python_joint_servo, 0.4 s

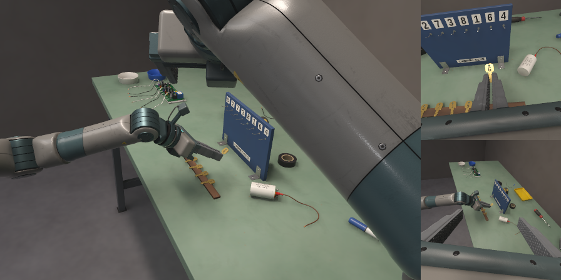R joints 98 44 -47 127 -94 85 42, 542 -106 487, 61 55 -57, 68 -73 3, 128. L joints 50 29 -46 95 -151 61 32, 833 155 93, 79 -25 -56, -28 -96 2, 7. Torso joints 704. Camera 184 -432 667, 62 59 -51, 71 -70 5
right.servo_j([1.711, 0.772, -0.813, 2.219, -1.634, 1.478, 0.733])
right.gripper.move(0.128)
left.servo_j([0.877, 0.515, -0.808, 1.654, -2.637, 1.057, 0.558])
left.gripper.move(0.007)
torso.move(0.704)

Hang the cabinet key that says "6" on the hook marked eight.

left.servo_j([0.777, 0.501, -0.726, 1.526, -2.822, 0.606, 0.532])
left.gripper.move(0.000)
